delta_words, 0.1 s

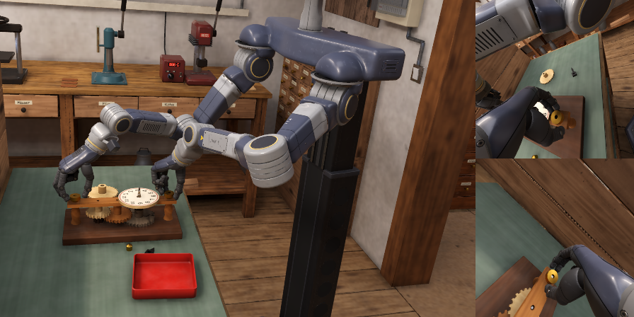R -386 655 1253, 0 100 0, -91 0 -41, 33, tips 15 23 124, 23 71 126, 6 71 125, -10 41 63, -21 39 57. L -136 656 1317, 1 100 -1, 78 -1 -62, 33, tips 14 -23 124, 24 -71 125, 6 -71 125, -10 -40 65, -21 -39 58. Base. Camera 777, 3 38 93, 100 -9 0

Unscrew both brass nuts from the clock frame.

R near 1 cw 17 close 1t500501500i500500500m500500500r500500502l501499502 L left 1 cw 16 open 1t500500500i500500500m500500500r500500501l500500501 B500500500
